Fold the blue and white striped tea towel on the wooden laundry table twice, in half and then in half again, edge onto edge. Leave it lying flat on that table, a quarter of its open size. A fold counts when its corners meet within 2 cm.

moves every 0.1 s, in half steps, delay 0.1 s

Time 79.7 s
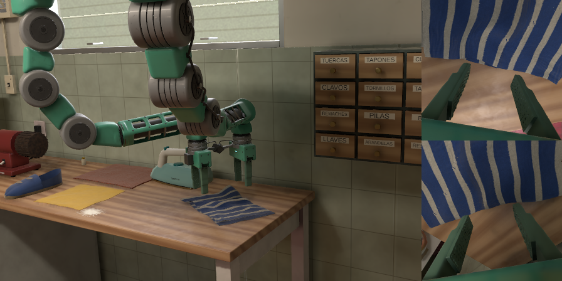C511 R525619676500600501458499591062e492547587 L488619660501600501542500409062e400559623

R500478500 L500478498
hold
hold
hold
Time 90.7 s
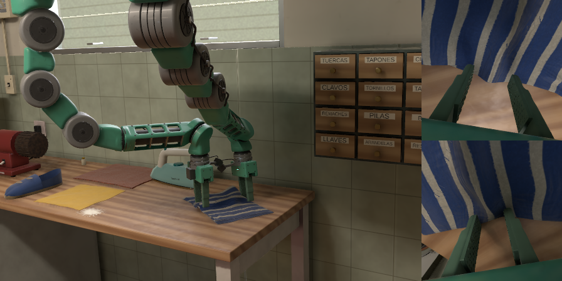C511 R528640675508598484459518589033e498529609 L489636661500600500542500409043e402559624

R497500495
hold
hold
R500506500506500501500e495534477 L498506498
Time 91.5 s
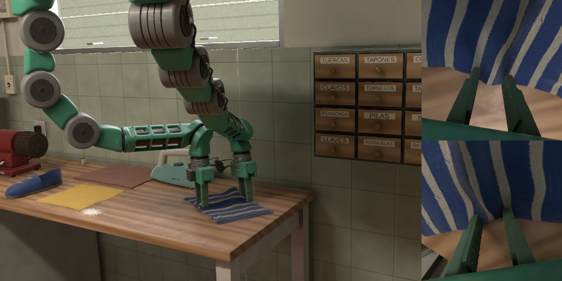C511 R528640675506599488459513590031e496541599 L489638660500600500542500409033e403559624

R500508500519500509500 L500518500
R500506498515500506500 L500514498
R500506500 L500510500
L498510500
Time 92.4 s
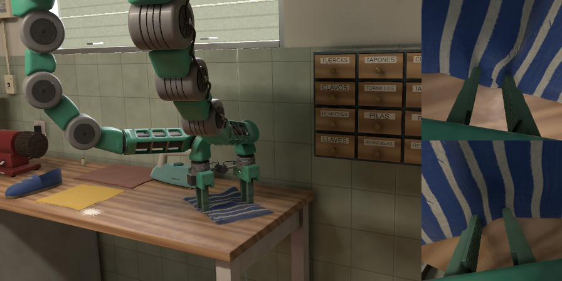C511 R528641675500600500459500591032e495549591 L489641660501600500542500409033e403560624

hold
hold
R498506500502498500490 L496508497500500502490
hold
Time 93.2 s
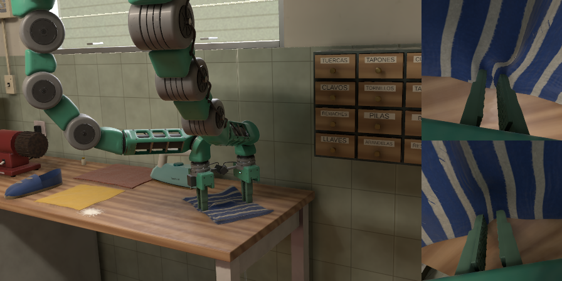C511 R528642675500600500458500591016e495548591 L489642660501600500542500409017e403560624

L498506500
R500504500
hold
L496506499
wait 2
R498494500 L496498499
R498484500 L496488499
R500474500 L498476500
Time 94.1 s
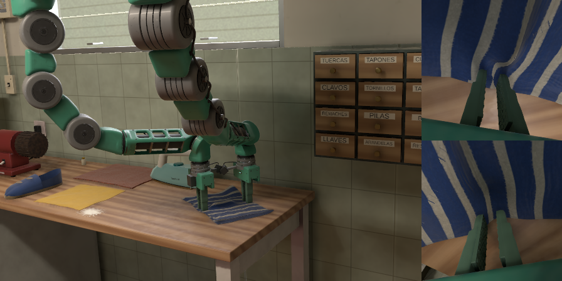C511 R527641675500600500458500591016e495549591 L489641660501600500542500409017e402560624

R502468502 L502468500
R502476502 L502476500
hold
hold
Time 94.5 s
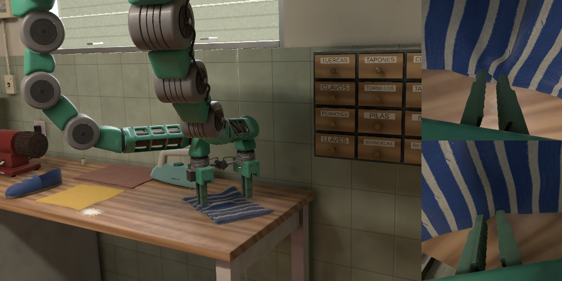C511 R528637675500600500458500591016e494550589 L489637660501600500542500409016e402560624

R500500500
hold
hold
R500492500500500500540 L500492500500500500540
R500484500500500500540 L500484500500500500540
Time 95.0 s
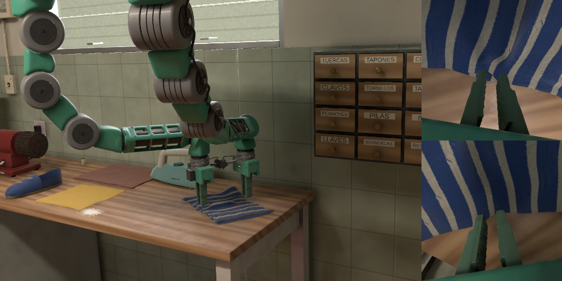C511 R527636675500600500458500591016e494550589 L489636660501600500542500409016e402559624

R500480500500500500540 L500480500500500500540
R500484500500500500540 L500484500500500502540
R500488500500500500540 L498488500500500502540
R500490500500500500540 L500490500500500500540
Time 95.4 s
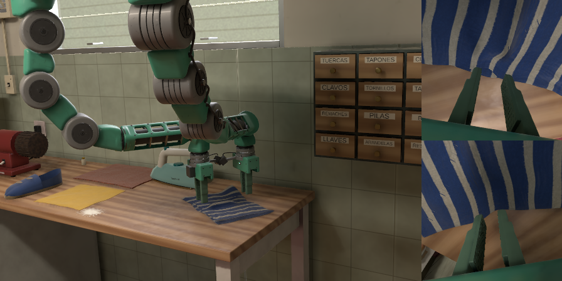C511 R527633675500600500458500591027e494550589 L489633660500600500542500409040e402559624

R500492500500500500540 L500492500500500500540
R500494500500500500540 L500494500500500500540
R500496500500500500540 L500496500500500500536
R500496500500500500540 L500496500
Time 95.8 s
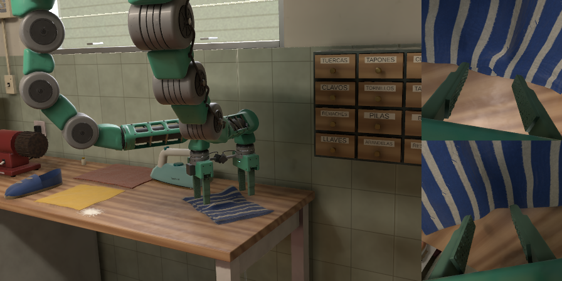C511 R527632675500600500458500591063e494550588 L489632660500600500542500409076e402559624

hold
hold
hold
hold
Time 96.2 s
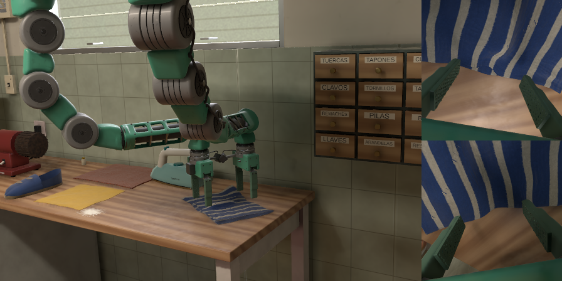C511 R527631675500600500458500591094e494550588 L489631660500600500542500409094e402559624

hold
R499510506500500500484 L498510498500500500484
R498520512 L494520497
R498528512 L494530497
R499530506 L498530500
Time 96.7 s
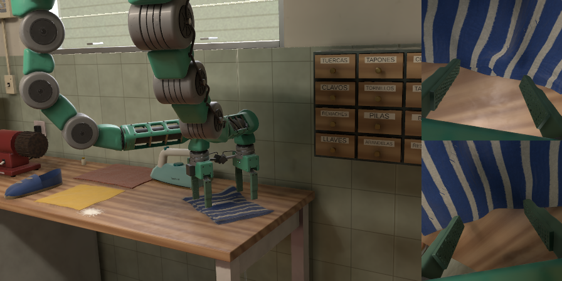C511 R527634676500600500458500591094e494549591 L488634660500600500542500409094e401559623

R500528500 L500528500
R502524498 L500524498
R500516500 L500516500
R500510502 L502510500
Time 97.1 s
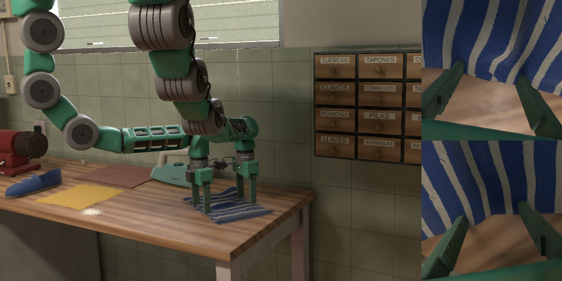C511 R527639677500600500458500591078e495548592 L488639660500600500542500409077e402560624

R500506502 L500508500
hold
hold
hold
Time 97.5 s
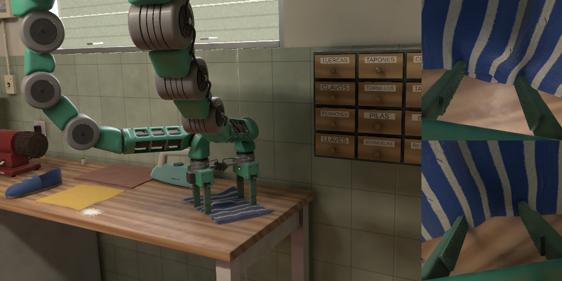C511 R527639677500600500458500591078e495547593 L489639660501600500542500409077e402560624

R500506498500500500490 L496508497500500500490
R500508498500500500490 L496510497500500500490
R500510498500500500490 L496512497500500500490
R499512496 L496514497
R499514496 L496516497
R499514494500500500490 L496516497500502502490
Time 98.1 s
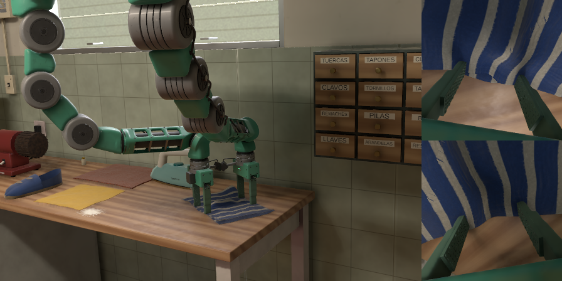C511 R528639677500600500458500591069e495547593 L489639660501600501542500409069e402560624

R497514493500500500490 L494514497500502502490
R497512493500500500490 L492514497500500502490
R497510495500500500490 L492514497500500502490
R497508495500500500490 L492512497498500502490
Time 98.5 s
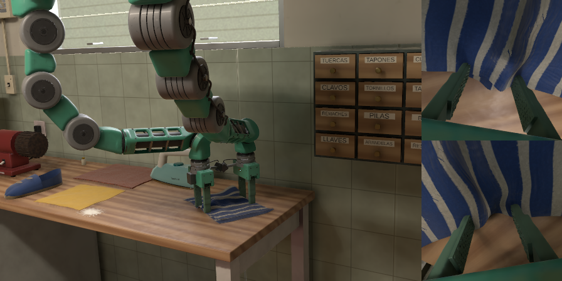C511 R528640677500600500458500591052e495547593 L489640660501600501542500409056e402560624

L492510497498500502490
hold
L494508497500500500497
L494508497500500500490
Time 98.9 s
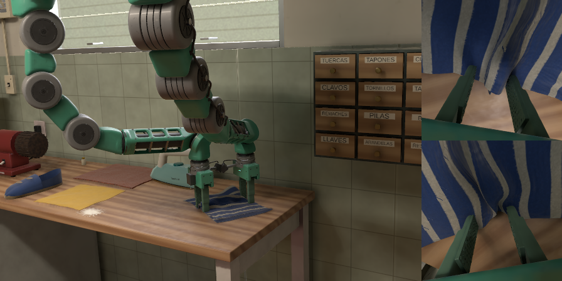C511 R528641677501600500458500591044e495547593 L489640660501600500542500409044e402560624

L494506497500500502504
L496506497500500502507
hold
R497504495500500500496 L496502497500500500494
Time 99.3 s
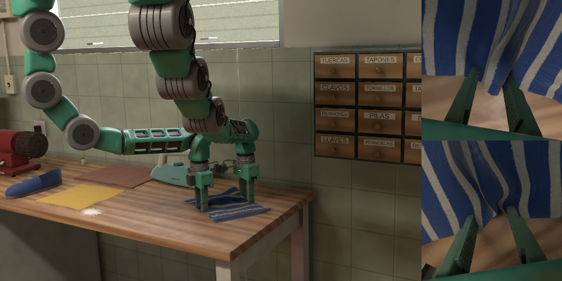C511 R528641677501600501458500591044e495547593 L489641660501600500542500409035e402560624

R497496495 L496496497
R495488495 L496488497
R490482498 L500480500
R486482502 L503478505
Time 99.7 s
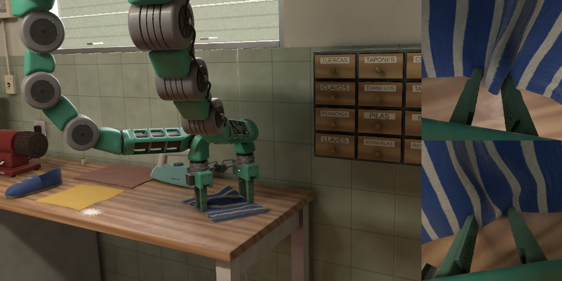C511 R527639676501600501458500591044e494549591 L488639660501600500542500409029e402560624

R478488501 L503484507
R474496498 L501490506
R482498499
hold
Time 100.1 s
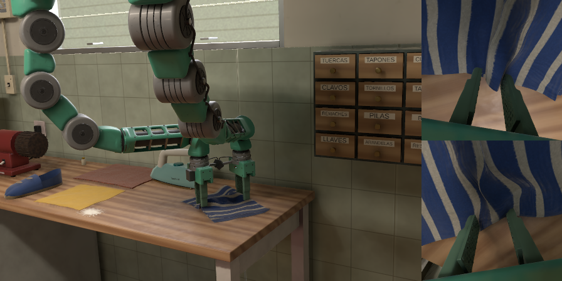C511 R523637677501600501458500591040e492550590 L488637661501600500542500409029e402560624

hold
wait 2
L500500500500500500505
R500506500 L497502504
R500510500 L495506505
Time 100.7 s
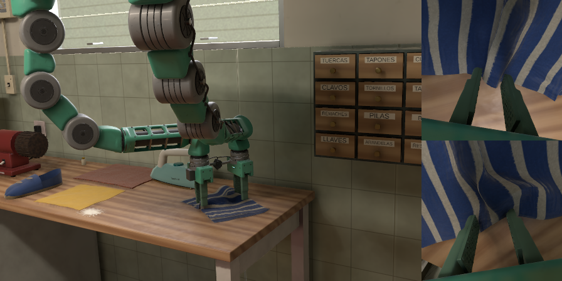C511 R523637677501600501458500591040e492550590 L488637661501600500542500409029e402560624

R500514500 L495512503
R500516500 L498516502
R502514500 L500516500
R504512503 L500516500
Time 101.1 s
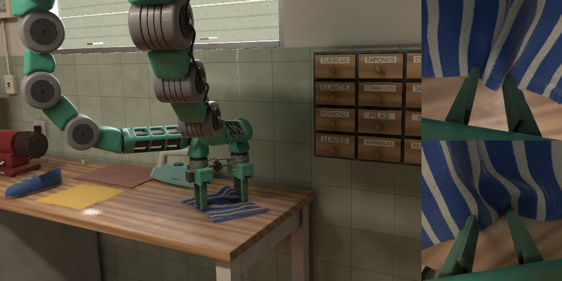C511 R523640677501600500458500591040e493549591 L488639662501600500542500409034e402560624

R508506503 L500516500
R510504503 L500514500
R514504504 L500510500
R515502506 L498508500
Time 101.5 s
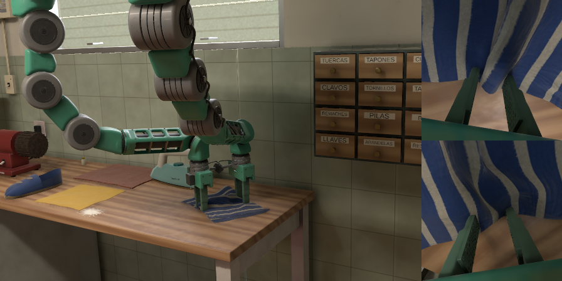C511 R524641677500600500458500591040e494548592 L488641661501600500542500409034e402560624

R517502507
R517502507
R515504506
R514502504500500500500
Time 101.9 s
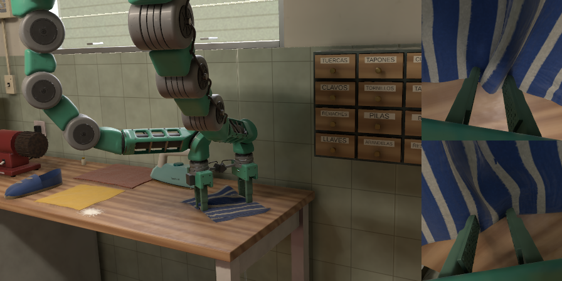C511 R527641679500600500458500591040e496545595 L488641662501600500542500409034e402560624

hold
hold
hold
R502504500500500500490 L496504499511500506500
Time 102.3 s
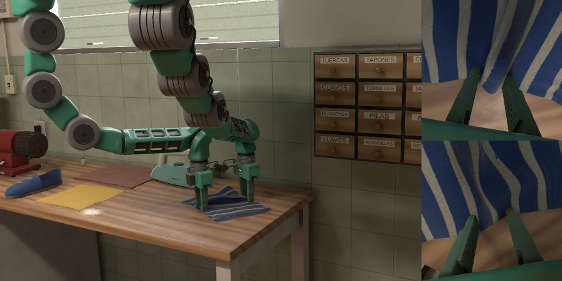C511 R528641679500600500458500591040e496544596 L488641662501600500542500409034e402560624

R502506500500500500490 L496500499521500511500
R502508500500500500490 L499500496521500511500
R500508498500498498490 L499502492
R498506500500498498490 L502504486
